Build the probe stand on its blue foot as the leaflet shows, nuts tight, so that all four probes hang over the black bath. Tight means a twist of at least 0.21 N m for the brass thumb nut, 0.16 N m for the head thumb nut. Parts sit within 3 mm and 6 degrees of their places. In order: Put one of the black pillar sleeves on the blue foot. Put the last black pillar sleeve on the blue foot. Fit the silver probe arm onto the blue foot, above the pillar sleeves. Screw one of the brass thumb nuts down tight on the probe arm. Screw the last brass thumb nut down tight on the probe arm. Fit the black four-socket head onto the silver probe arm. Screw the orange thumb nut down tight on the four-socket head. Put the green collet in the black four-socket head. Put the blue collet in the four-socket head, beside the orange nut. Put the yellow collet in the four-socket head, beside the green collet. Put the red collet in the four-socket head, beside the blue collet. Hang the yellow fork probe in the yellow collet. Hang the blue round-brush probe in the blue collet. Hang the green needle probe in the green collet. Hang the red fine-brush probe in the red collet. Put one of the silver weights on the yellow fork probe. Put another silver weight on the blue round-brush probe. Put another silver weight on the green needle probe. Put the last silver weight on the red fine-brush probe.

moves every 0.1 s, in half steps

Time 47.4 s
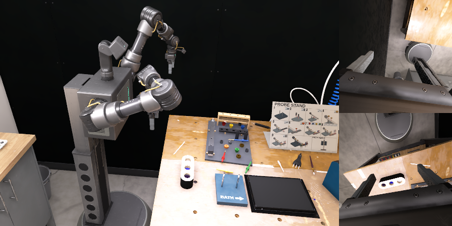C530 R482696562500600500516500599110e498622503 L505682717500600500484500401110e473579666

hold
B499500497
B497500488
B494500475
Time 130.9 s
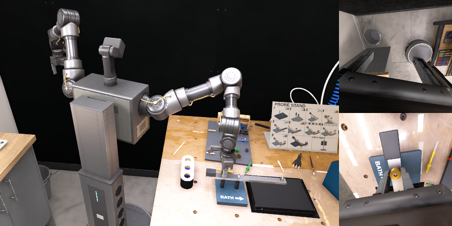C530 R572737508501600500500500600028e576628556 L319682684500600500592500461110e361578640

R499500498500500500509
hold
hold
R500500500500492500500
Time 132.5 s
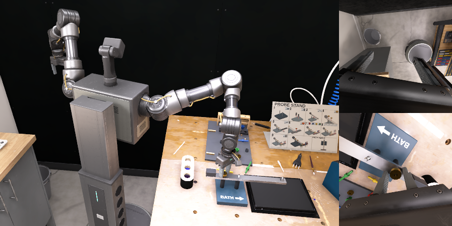C530 R573737508500600500427500431037e577633558 L319682684500600500592500461110e361579640

R500500500500384500500
R501500502502382499500
R501500502502384499500
R500500500499384498500
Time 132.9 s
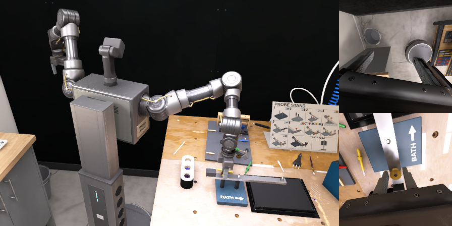C530 R573737508500600501503501400037e578635559 L319682684500600500592500461110e361579640

R498500501499386498500
R500498503500382500500
R498500501500382500500
R498500501500382500500
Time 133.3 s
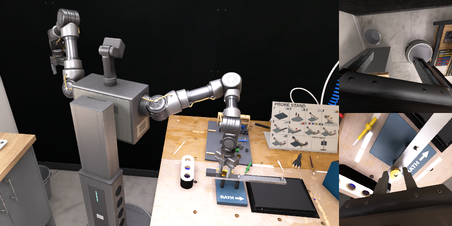C530 R573737509500600500577500437037e578637561 L319682684500600500592500461110e361579640

R497500500500384500500
R497500500500384500500
R497500500500384500500
R498500501500384500500e500500500
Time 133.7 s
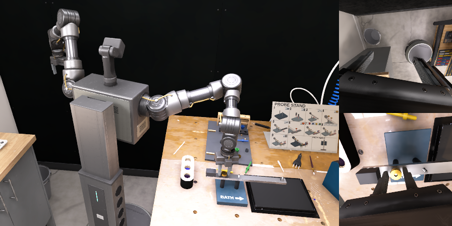C530 R572737509500600500599500516037e578639562 L319682684500600500592500461110e361579640

R500500500500386500500
R499500498500392500487
R499500498500430500500
R499500498500474500500
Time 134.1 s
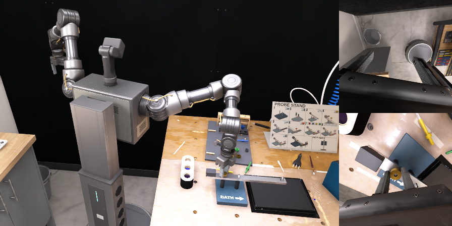C530 R572737509500600500572500569030e579639562 L319682684500600500592500461110e361579640

hold
R500500500500508500500
R500500500500548500500
R500500500501590502495
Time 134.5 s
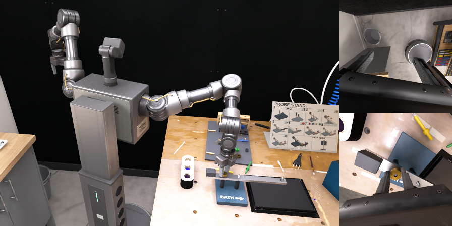C530 R572737509500600500585500553028e579639562 L319682684500600500592500461110e361579640

R500500500501612502500
R500500500500616500500
R500500500500616500500
R500500500500616500500
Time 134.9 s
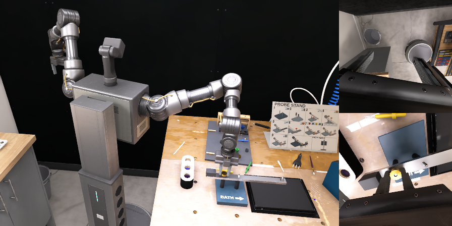C530 R573737509500600500596500472028e578638561 L319682684500600500592500461110e361579640

R500500500501616502500
R500500500501616502500
R499500498500616500500
R499500498500618500500
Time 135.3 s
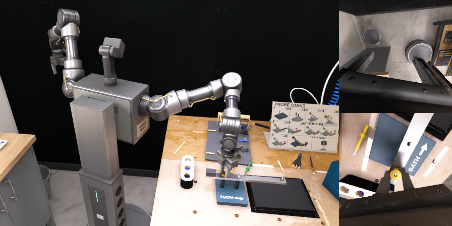C530 R573737508500600500543500410028e578636560 L319682684500600500592500461110e361579640

R499500498501616502500e498486491
R502500499501616502500
R502500499501618502500
R502500499500616500500
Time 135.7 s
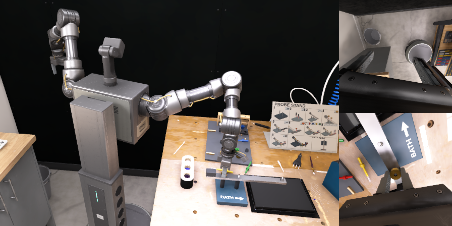C530 R573737508500600501461501408027e578634559 L319682684500600500592500461110e361579640

R500500497500616500500
R500500497500616500500
R499500498500616500500
R499500498500618500500
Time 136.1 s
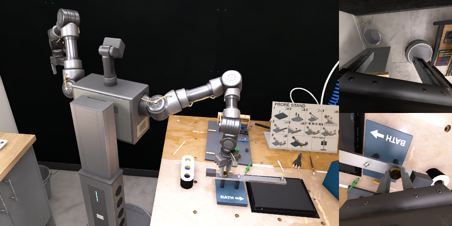C530 R572737508501600500405501468027e577633558 L319682684500600500592500461110e361579640

R499500498501616502500
R499500498501616502500
R499500498501616502500
R497500500500618500500
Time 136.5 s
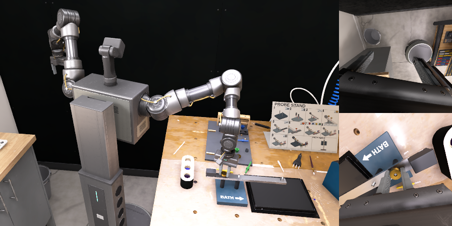C530 R572737508501600501408500540027e577631557 L319682684500600500592500461110e361579640

R497500500501616502500e496486493
R497500500501616502500
R497500500501618502500
R497500500501610502500
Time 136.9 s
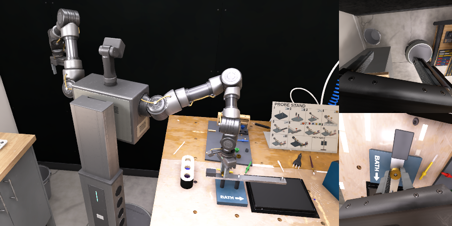C530 R572737508501600500470500595027e576629556 L319682684500600500592500461110e361579640

R497500500501568502500
R497498500501526502500
hold
hold
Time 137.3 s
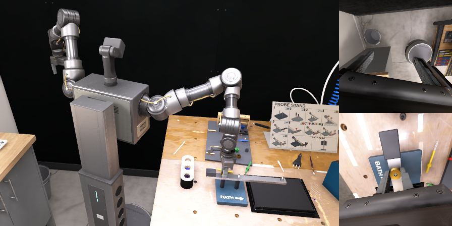C530 R572737508500600500501500600027e576628556 L319682684500600500592500461110e361579640

R497498500500500500514
R497498500500500500511
hold
hold
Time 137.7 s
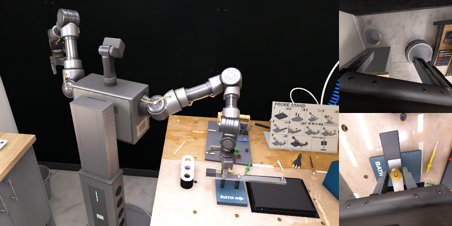C530 R572737508501600500501500600038e576628556 L319682684500600500592500461110e361579640

R500502500500492500500
R500502500500452500500
R502500499500410500500
R502498499500390500500
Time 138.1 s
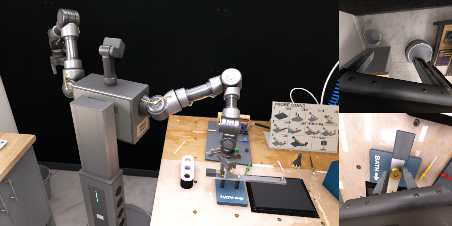C530 R572737508500600500468500595038e576629556 L319682684500600500592500461110e361579640

R502500499500384500500
R500500500500384500500
R500500500500384500500
R502500499499384498500
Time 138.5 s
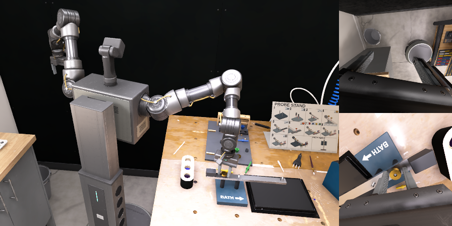C530 R572737508500600501408500539038e577631557 L319682684500600500592500461110e361579640

R502500499499384498500e500502500
R501500502500384500500
R501500502500382500500
R502500499500382500500
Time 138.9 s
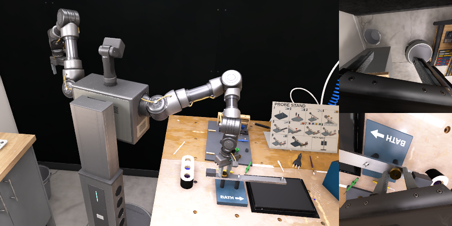C530 R572737508500600500415500447038e577632558 L319682684500600500592500461110e361579640

R501500502502384499500
R501500502502386499500
R500498500500384500500
R500498500499384498500
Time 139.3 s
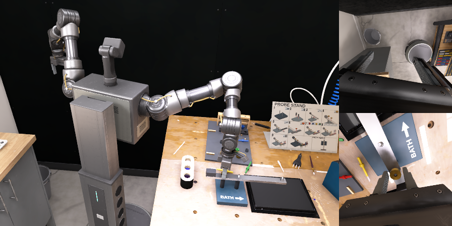C530 R573737508500600501482500402038e578634559 L319682684500600500592500461110e361579640

R500500503499384498500
R500500503500384500500
R498500501500384500500
R498500501500384500500
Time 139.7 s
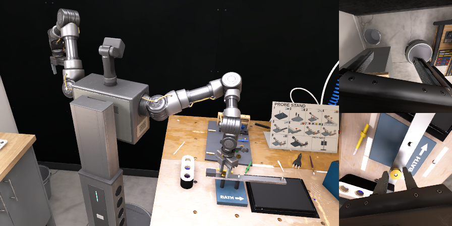C530 R573737509500600500562500422038e578636561 L319682684500600500592500461110e361579640

R498500501500384500500
R498500501500384500500
R497500500500384500500
R497500500500382500500
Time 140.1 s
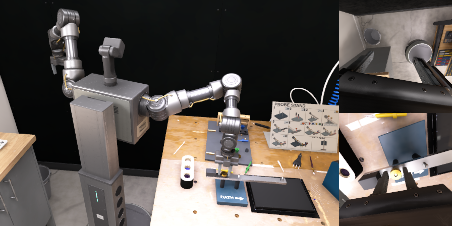C530 R572737509500600500600500494038e578638562 L319682684500600500592500461110e361579640

R497500500500384500500e500502497
R499500498500384500500
R499500498500392500486
R500500500500432500500
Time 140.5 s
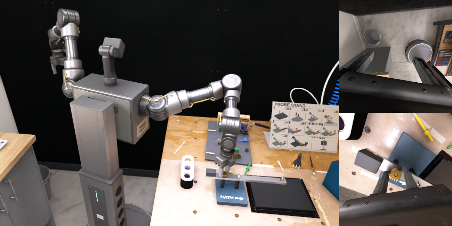C530 R572737509500600500574500567038e579639562 L319682684500600500592500461110e361579640

R500500500500474500500
hold
hold
hold
R500500500500508500500
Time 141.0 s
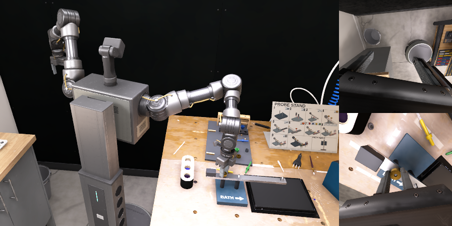C530 R572737509500600500571500571027e579640562 L319682684500600500592500461110e361579640

R500500500500546500500
R500500500501590502500
R500500500501612502500
R500500500500616500500
